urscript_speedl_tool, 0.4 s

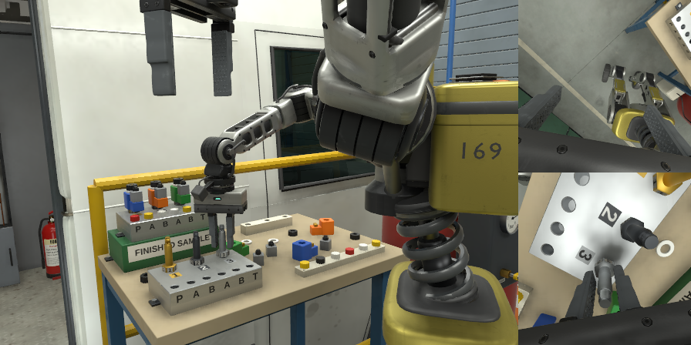R -91 310 882, 0 100 0, -98 0 20, 25. L -66 -21 442, 0 100 0, 37 0 93, 110. Base. Camera 391, 0 17 99, 100 2 0

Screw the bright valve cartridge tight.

speedl(in_tool([0.001, -0.001, 0.001, -0.01, 0.00, -2.15]), a=5) # right
rq_move(196) # right
speedl(in_tool([0.000, 0.000, 0.000, 0.00, 0.00, 0.00]), a=5) # left
rq_move(0) # left
set_base([0.000, 0.000, 0.000])
